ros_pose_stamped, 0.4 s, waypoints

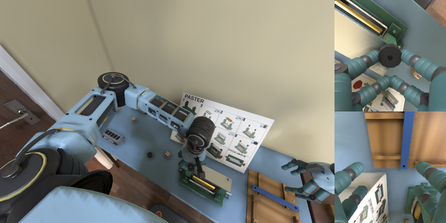R 456 -325 141, 0 24 -97, -100 0 0, 66, tips 19 -41 131, 19 41 131, -19 41 131, -19 -41 131. L 334 43 144, 0 0 -100, -55 83 0, 21, tips 20 18 130, 19 -19 131, -19 -5 126, -19 5 126. Base. Camera 125 37 636, 62 34 -71, 48 -88 0
right_pose: {position: {x: 0.4558, y: -0.3253, z: 0.1413}, orientation: {x: -0.700, y: 0.703, z: 0.085, w: 0.088}}
right_gripper: {position: 0.0661}
right_thumb: {thumb_x: 0.0187, thumb_y: -0.0412, thumb_z: 0.1307}
right_index: {index_x: 0.0186, index_y: 0.0410, index_z: 0.1310}
right_middle: {middle_x: -0.0186, middle_y: 0.0413, middle_z: 0.1311}
right_ring: {ring_x: -0.0186, ring_y: -0.0412, ring_z: 0.1310}
left_pose: {position: {x: 0.3344, y: 0.0433, z: 0.1445}, orientation: {x: 0.289, y: -0.957, z: -0.001, w: 0.001}}
left_gripper: {position: 0.0210}
left_thumb: {thumb_x: 0.0201, thumb_y: 0.0183, thumb_z: 0.1303}
left_index: {index_x: 0.0186, index_y: -0.0189, index_z: 0.1309}
left_middle: {middle_x: -0.0186, middle_y: -0.0047, middle_z: 0.1260}
left_ring: {ring_x: -0.0186, ring_y: 0.0052, ring_z: 0.1260}
base: {forward: 0.0000, left: 0.0000, turn_left: 0.000}

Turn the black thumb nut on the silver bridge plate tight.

right_gripper: {position: 0.0665}
right_thumb: {thumb_x: 0.0187, thumb_y: -0.0413, thumb_z: 0.1307}
right_index: {index_x: 0.0186, index_y: 0.0409, index_z: 0.1311}
right_middle: {middle_x: -0.0186, middle_y: 0.0415, middle_z: 0.1312}
right_ring: {ring_x: -0.0186, ring_y: -0.0417, ring_z: 0.1310}
left_pose: {position: {x: 0.3341, y: 0.0440, z: 0.1450}, orientation: {x: 0.312, y: -0.950, z: -0.001, w: 0.002}}
left_gripper: {position: 0.0059}
left_thumb: {thumb_x: 0.0192, thumb_y: 0.0072, thumb_z: 0.1262}
left_index: {index_x: 0.0201, index_y: -0.0008, index_z: 0.1229}
left_middle: {middle_x: -0.0186, middle_y: 0.0053, middle_z: 0.1205}
left_ring: {ring_x: -0.0186, ring_y: -0.0048, ring_z: 0.1205}
